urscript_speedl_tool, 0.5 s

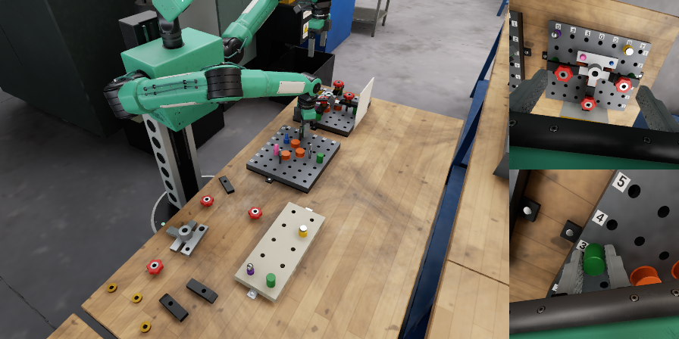R 171 779 1068, 0 100 0, 13 0 -99, 27. L 232 538 1306, -1 100 0, 51 0 86, 110. Base. Camera 824, -3 67 74, 100 4 0

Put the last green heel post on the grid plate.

speedl(in_tool([0.001, 0.002, -0.042, 0.00, 0.00, 0.00]), a=5) # right
rq_move(178) # right
speedl(in_tool([0.000, 0.000, 0.000, 0.00, 0.00, 0.00]), a=5) # left
rq_move(0) # left
set_base([0.000, 0.000, 0.000])
